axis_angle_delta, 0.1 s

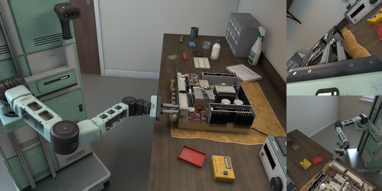R 699 459 923, 69 72 0, 63 -60 -50, 16. Camera 1265 -207 1603, -63 52 -57, 63 78 2

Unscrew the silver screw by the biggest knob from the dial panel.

position: 0.0 0.0 0.0; rotation: -0.09 -1.00 -0.03 0.3; gripper: 0.0
